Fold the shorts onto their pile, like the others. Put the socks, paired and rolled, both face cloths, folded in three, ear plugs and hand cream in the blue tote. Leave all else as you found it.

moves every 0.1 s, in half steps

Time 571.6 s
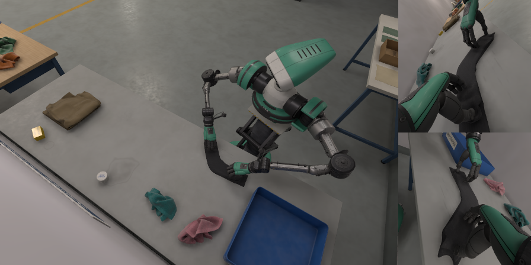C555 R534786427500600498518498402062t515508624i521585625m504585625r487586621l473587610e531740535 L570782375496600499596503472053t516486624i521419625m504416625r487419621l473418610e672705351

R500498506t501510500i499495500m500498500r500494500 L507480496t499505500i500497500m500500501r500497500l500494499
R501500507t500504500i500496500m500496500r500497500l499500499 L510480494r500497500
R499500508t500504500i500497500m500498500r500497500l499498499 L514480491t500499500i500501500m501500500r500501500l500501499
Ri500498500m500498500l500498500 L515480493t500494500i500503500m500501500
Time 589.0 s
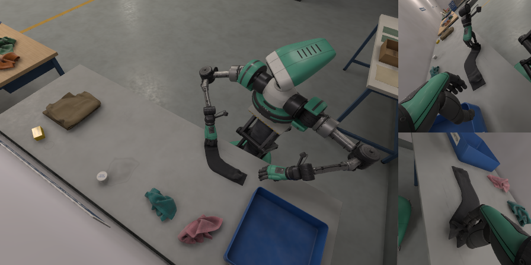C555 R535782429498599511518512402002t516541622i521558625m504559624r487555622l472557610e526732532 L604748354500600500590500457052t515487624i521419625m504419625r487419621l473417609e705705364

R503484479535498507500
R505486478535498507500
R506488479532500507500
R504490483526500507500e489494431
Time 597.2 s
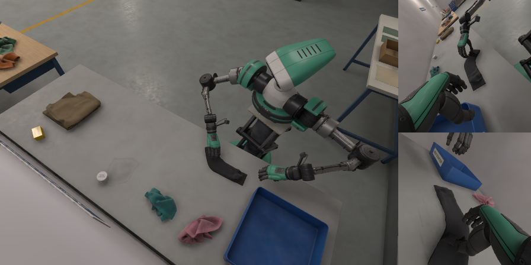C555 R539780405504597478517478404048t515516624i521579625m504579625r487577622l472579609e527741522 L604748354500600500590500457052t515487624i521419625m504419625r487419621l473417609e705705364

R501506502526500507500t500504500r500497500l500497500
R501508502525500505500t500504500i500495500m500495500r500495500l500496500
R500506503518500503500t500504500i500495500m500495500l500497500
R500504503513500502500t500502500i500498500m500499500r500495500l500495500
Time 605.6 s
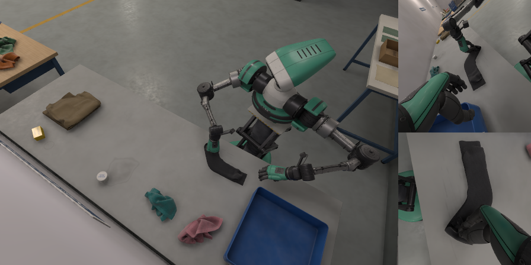C555 R536782421489579561514562422000t515541625i521548625m504551627r488547622l472549609e523733492 L604748354500600500590500457052t515487624i521419625m504419625r487419621l473417609e705705364

R500498500500500500500
hold
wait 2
R502504499506500500500
R500508497511500501500
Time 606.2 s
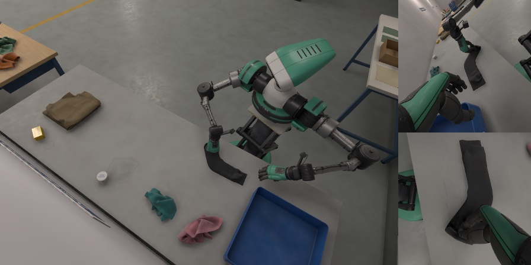C555 R536782421489578562514563423000t515541625i521548625m504551627r488547622l472549609e523733491 L604747354500600500590500457052t515487624i521419625m504419625r487419621l473417609e705705364

R500510494515500503500
R502508493515500503500m501493497
R500504494501500502500t501512495i499496498m500496497r500502500l500502500
R502500496486500499500t501506498i500500499m500498498r500504500l500504500
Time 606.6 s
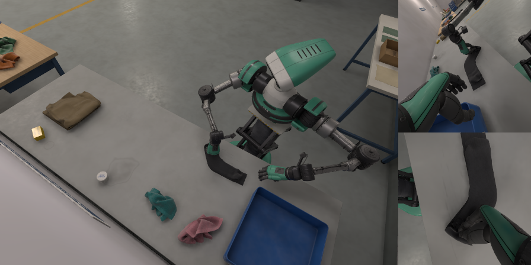C555 R537784419488573567513569428000t515541625i521548625m504551627r488547622l473549609e524733486 L604748354500600500590500457052t515487624i521419625m504419625r487419621l473417609e705705364

R500498497479500497500t500496499i500508501m500506499r501505498l500509500
R502498496478500495500t501500499i500505501m501501499r500505500l500504500
R502498496478500495500t501495499i500505499m501506499r500508500l500507500
R502498496475500495500t501499500i500505500m500501500r499504501l500502500
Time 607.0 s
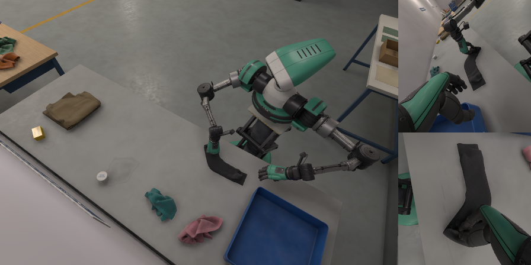C555 R537784418490583555515556418000t514538624i521551626m504555625r488554621l473557609e523734493 L604748354500600500590500457052t515487624i521419625m504419625r487419621l473417609e705705364

R500500494475500495500t501494500i500510499m500506500r500507500l500506500
R500500494472500495500t500498500i500506500m500502500r500503500l500503500
R502502496469500495500t500493500i500509500m500507500r500507500l500507500
R502502496468500493500t500498500i500503500m500503500r500503500l500503500
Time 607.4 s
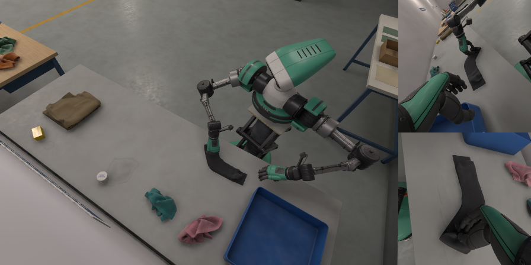C555 R537784416493593536517537409011t515533624i521560625m504560625r488561621l473563609e523736503 L604748354500600500590500457052t515487624i521419625m504419625r487419621l473417609e705705364

R500502494466500494500t500493500i500507500m500507500r500507500l500507500
R500504494464500494500t500497500i500503500m500503500r500503500l500503500
R500506494464500491500t500494500i500506500m500506500r500506500l500506500
R500506497467500491500t500497500i500503500m500502500r500502500l500502500e510502555
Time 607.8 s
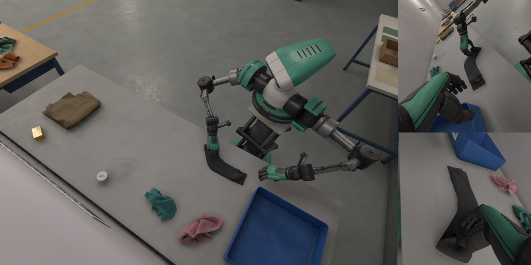C555 R538785414498599511518511402023t515528624i521566625m504566625r488567622l473569609e524738515 L604748354500600500590500457052t515487624i521419625m504419625r487419621l473417609e705705364

R500504497472502495500t500495500i500505500m500505500r500505500l500505500
R502502499478502495500t500497500i500503500m500503500r500503500l500503500
R500494500485500497500t500497500m500503500r500503500l500503500
R500484503489500499500t501498500i500501500
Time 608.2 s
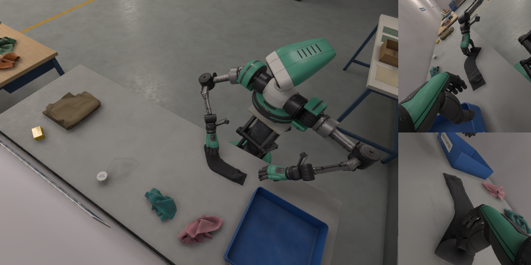C555 R538785413501600494518494402032t515523624i521571625m504571625r488571622l473573609e526738523 L604748354500600500590500457052t515487624i521419625m504419625r487419621l473417609e705705364

R500476506492500499500t501498500
R500470506493500498500t500499500i500501500m500501500r500501500l500501500
R500472503496500498500
R500478503
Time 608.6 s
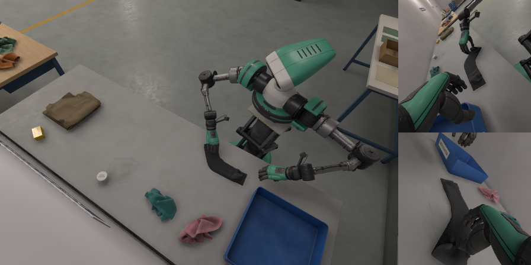C555 R538779414502599489518489402035t515522624i521571625m504572625r487572622l473574609e525736526 L604748354500600500590500457052t515487624i521419625m504419625r487419621l473417609e705705364

R501486502
hold
hold
hold
hold
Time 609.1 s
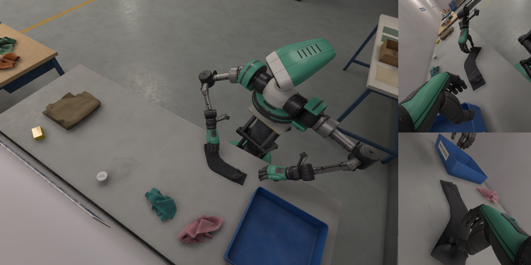C555 R538778414502599489518489402035t515522624i521572625m504572625r487573622l473574609e525736526 L604748354500600500590500457052t515487624i521419625m504419625r487419621l473417609e705705364

R498498513494500500500t500498500i500502500m500502500r500502500l500502500
R493496526490500498500t500497500i500504500m500503500r500503500l500503500
R491494536487500498500
R492496541485500497500t500497500i500503500m500503500r500503500l500503500
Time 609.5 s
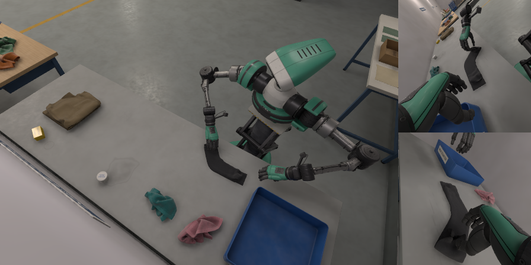C555 R536777419503598481518481403041t515519624i521575625m504575625r487575622l473577609e527733533 L604748354500600500590500457052t515487624i521419625m504419625r487419621l473417609e705705364

R494498536485500497500
R495500531486500496500t500499500i500500501m500501500r500501500l500501500
R495504522487498498500m500499500r500499500
R494510518487500498500t500502500i500498500m500498500r500498500l500499500
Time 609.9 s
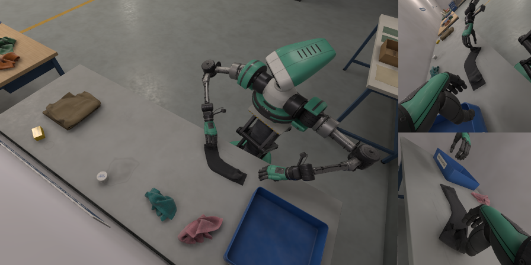C555 R535777425505596471518471406043t515518624i521576626m504576625r487576622l473579609e530727543 L604748354500600500590500457052t515487624i521419625m504419625r487419621l473417609e705705364

R496518514489500496500t500505500m500499500l500498500
R498526513489500496500t500502500i500498500m500498500r500498500l500499500
R498528513489500499500t500502500i500498500m500499500l500498500
R498526510490500498500t501506499i500495499m500497499r500498500l500497500
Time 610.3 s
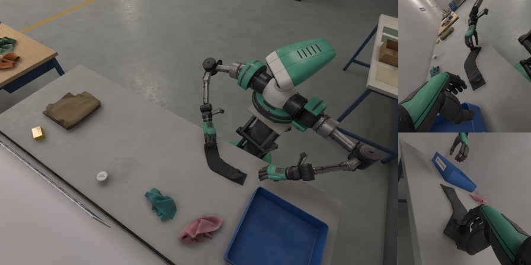C555 R535782428507593463517463409037t515521624i521573625m504574625r487574622l473577609e532726547 L604748354500600500590500457052t515487624i521419625m504419625r487419621l473417609e705705364

R498522507493500498500t501500500i500499500m500499500r500496500l500496500
R500516503494500500500t500504500i500497500m500499500r500494500l500494500
R500510500t499499501i500499501m500499501r500498500l500499500
R500506497i500499500m500500501r500497500l500496500
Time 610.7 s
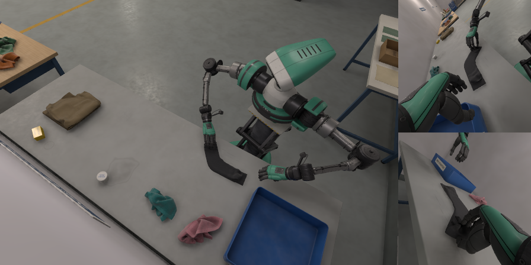C555 R535786428507592460516460410033t515524624i521570626m504572625r487570622l473572609e533727548 L604748354500600500590500457052t515487624i521419625m504419625r487419621l473417609e705705364

R502504493t500506499i500496499m500497500r500496500l500496500
R504502492503500500500t501513497i500493498m500495499l500495500
R502500493t501515496i500492498r500497500
R502500493m500496499r500498500l500498500
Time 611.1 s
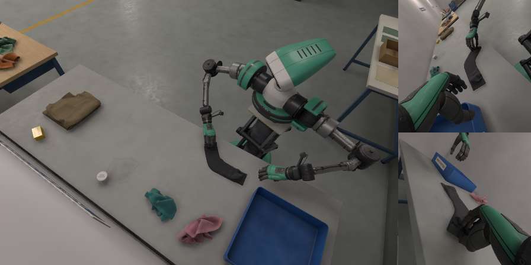C555 R535786426507592461517461410014t516536621i521563624m504568625r487565622l473567609e532728547 L604748354500600500590500457052t515487624i521419625m504419625r487419621l473417609e705705364

R500502494i500497500m500497499r500497500l500498500
R500500497497500500500t500503500i500498500m500497499l500497500
R500500497496500498500i500498500r500498500
R500500497494500500500t500502500i500498500m500498500r500498500l500498500
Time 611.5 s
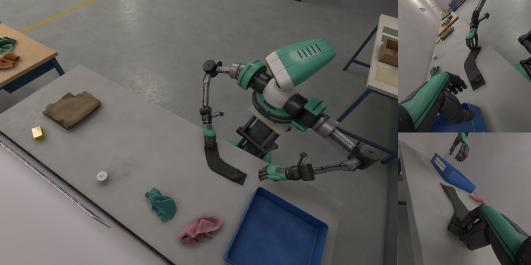C555 R535786426508591460516459410007t516540621i521560623m504565624r488562622l473564609e532729546 L604748354500600500590500457052t515487624i521419625m504419625r487419621l473417609e705705364

R500498497494500500500t500502500i500497500m500498500r500498500l500498500
R502498499494500500500t500503500m500498500r500498500
R502500499494500500500i500497500m500497500r500498500l500498500
R502500499494500500500t500503499m500497500r500497500l500498500
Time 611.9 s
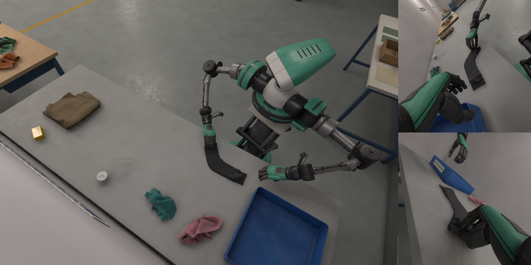C555 R535786425508589456516455412003t516542621i521557624m504562624r488560622l473562609e533730547 L604748354500600500590500457052t515487624i521419625m504419625r487419621l473417609e705705364

R502498499496500498500t500503499i500497499m500497500l500497500
Rt500504499i500497499r500497500e497496500
Rm500498500l500498500
Ri500497499
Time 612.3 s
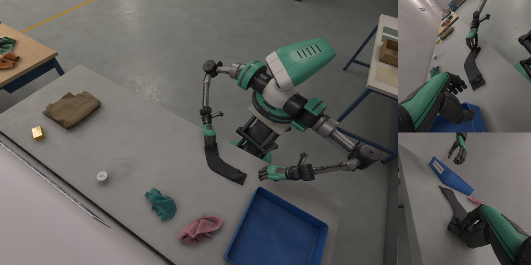C555 R535786425508589455516454413000t516543621i521557624m504560624r488557622l473559609e533730547 L604748354500600500590500457052t515487624i521419625m504419625r487419621l473417609e705705364

Rt500504499i500496499m500498500r500499500l500499500
Rl500499500
Ri500495499r500499500
Rt500505499m500498500r500499500l500498500
Rr500498500
R500494497506498500500t501506498i499495498m500498499
R500490494513500502500i499494498m500497499r500498500l500498500
